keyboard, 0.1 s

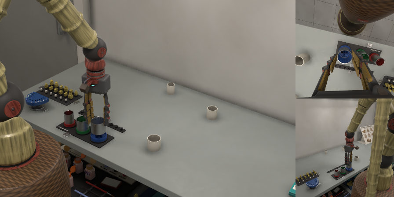R -179 970 1522, -1 100 -1, -93 0 37, 53. Base. Camera 1063, 0 50 86, 100 0 0

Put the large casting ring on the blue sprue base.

> f3 x6
